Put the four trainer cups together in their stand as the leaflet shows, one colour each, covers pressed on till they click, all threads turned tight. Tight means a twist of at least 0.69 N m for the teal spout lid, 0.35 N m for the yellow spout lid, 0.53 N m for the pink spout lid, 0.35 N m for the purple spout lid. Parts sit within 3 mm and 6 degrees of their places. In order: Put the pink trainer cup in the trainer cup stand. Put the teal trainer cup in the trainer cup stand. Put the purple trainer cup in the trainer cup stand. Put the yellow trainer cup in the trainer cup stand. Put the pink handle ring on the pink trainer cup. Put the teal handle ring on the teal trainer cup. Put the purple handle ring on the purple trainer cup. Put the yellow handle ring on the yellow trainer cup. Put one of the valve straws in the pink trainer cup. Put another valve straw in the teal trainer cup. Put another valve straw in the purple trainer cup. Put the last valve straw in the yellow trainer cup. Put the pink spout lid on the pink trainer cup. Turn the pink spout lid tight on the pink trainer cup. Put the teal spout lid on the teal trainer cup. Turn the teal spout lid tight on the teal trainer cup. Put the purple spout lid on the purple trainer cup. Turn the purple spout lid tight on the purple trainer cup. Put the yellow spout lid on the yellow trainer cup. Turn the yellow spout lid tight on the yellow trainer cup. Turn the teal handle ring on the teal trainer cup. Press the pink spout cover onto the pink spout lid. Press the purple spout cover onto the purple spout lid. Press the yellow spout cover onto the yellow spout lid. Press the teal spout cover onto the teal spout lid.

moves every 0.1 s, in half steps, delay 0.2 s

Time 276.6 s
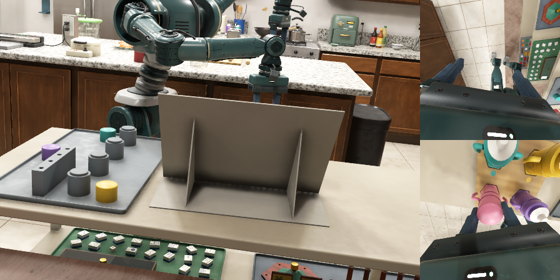C517 R553589608500600500403500475049e479541597 L575548740501600500452500412110e547484808

R503502497500500500514
hold
hold
hold
R499498501
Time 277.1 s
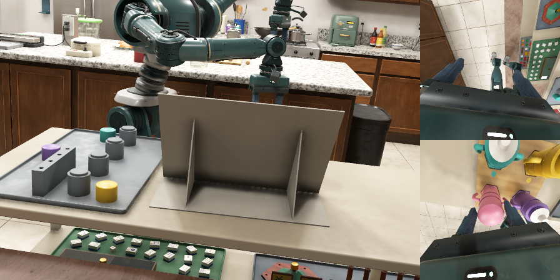C517 R553590608500600500403500475063e479541597 L576548739501600500452500412110e547484808

hold
R500498500
R500474500
R500446500
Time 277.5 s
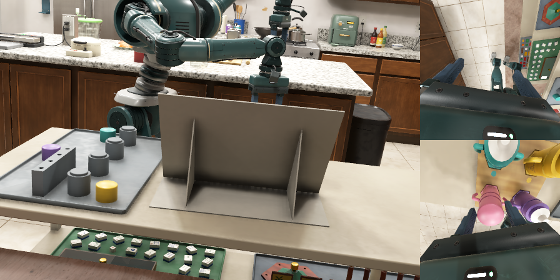C517 R553589608500600500403500475063e478541597 L575548739501600500452500412110e546484808

R491428497
R477424495
R450444489
R423474482
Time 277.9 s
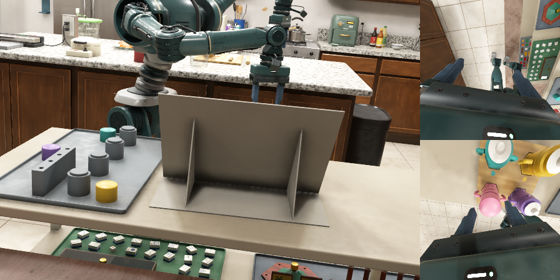C517 R552577608501600500403501475063e477535595 L575548739501600500452500412110e547484808

R407500478
R400516477501500501500
R400522477
R400524477
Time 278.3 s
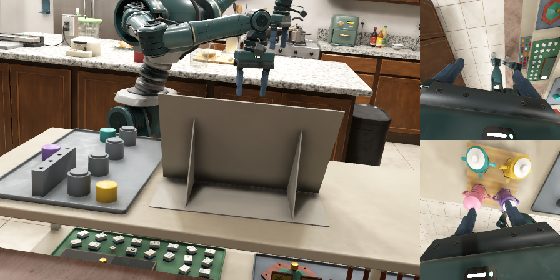C517 R534572604501600500403501475063e459535589 L575548739501600500452500412110e547484808

R399524479
R399524479
R400522477
R400522477501500501503
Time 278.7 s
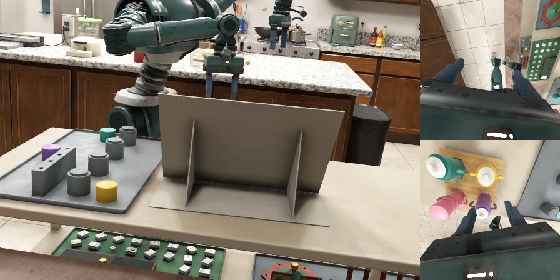C517 R512577599501600500403501475063e435534588 L575548739501600500452500412110e547484808

R400522477
R399522476
R400522477
R399522479
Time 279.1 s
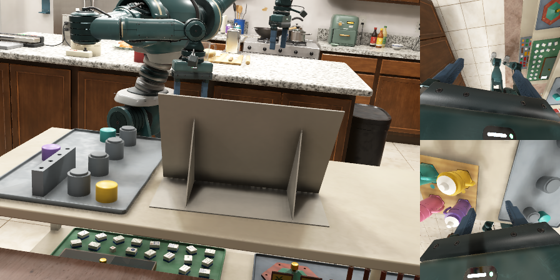C517 R490582594501600500403501475066e411527595 L575548739501600500452500412110e547484808

R400522477
R400522477e429464560
R400522477
R402520479
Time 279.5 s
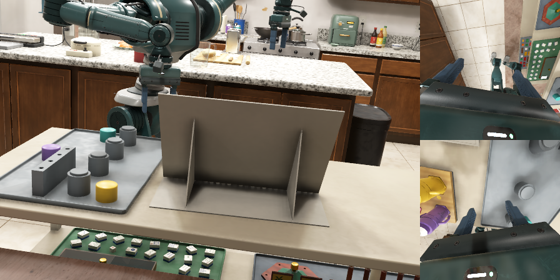C517 R467587588500600500403500475066e393517607 L575548739501600500452500412110e547484808

R399522479
R400522477
R400522477e469484550
R400522477501500501503e471492545
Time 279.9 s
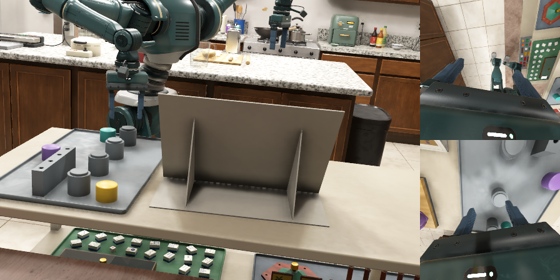C517 R445592583501600500403501475066e383510621 L575548739501600500452500412110e546484808

R400522477e477494539
R400522477e481496534
R402522479e482500533
R405520478e488508522
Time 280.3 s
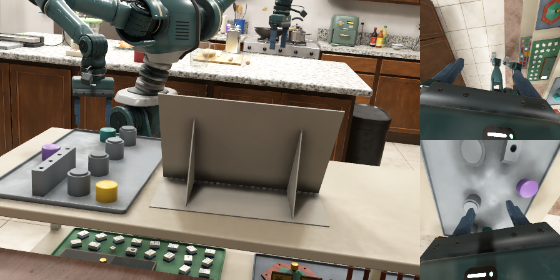C517 R423597578500600501403500475069e377509630 L575548739501600500452500412110e547484808

R419520481
R442520486
R469516492
R491514497
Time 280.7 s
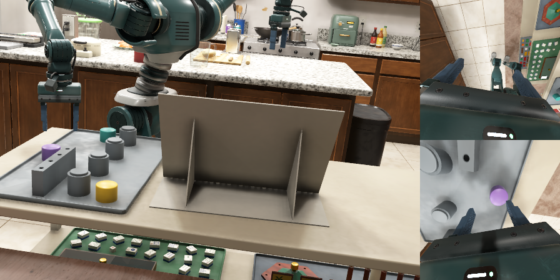C517 R403602574500600500403500475069e375510633 L575548739501600500452500412110e547484808

hold
R500502500
hold
hold
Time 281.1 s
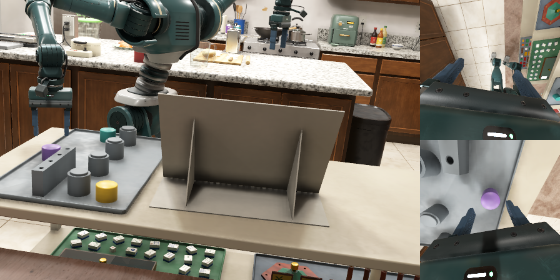C517 R401604573500600500403500475069e375511633 L575548739501600500452500412110e547484808

R500522500
R499544499
R500554497
R500554500e507524479
R500544500e505522483
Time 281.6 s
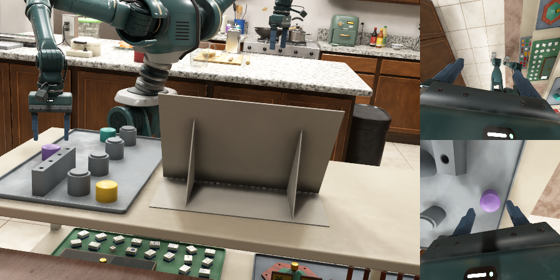C517 R401611573500600500403500475069e377514629 L575548739501600500452500412110e547484808

R500528500e504510490
R500512500e501506496
hold
hold
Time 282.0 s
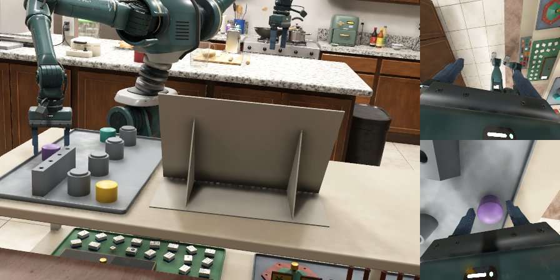C517 R401619573500600500403500475069e377517627 L575548739501600500452500412110e547484808

R500500500500500500460
R500500500500500500460
R500500500500500500460
R500500500500500500460
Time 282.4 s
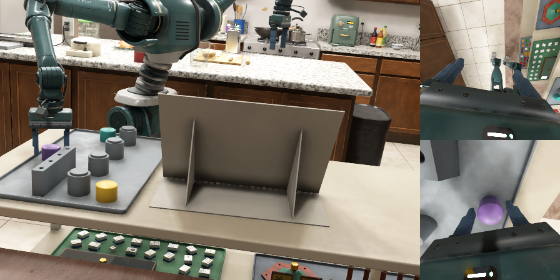C517 R401619573500600500403500475059e377517627 L575548739501600500452500412110e547484808

R500500500500500500460
R500500500500500500490
R500500500500500500490
R500500500500500500490
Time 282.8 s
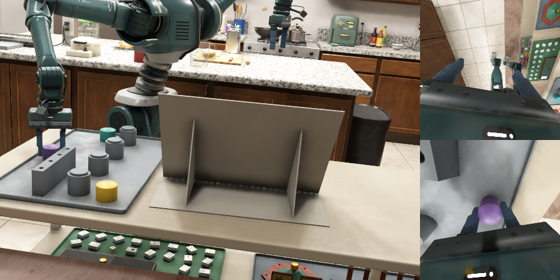C517 R401619573500600500403500475046e377517627 L575548739501600500452500412110e547484808

R500500500500500500490
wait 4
R501476501
R506452503
R524440509
R551440516
R573450522500498500500e502484504
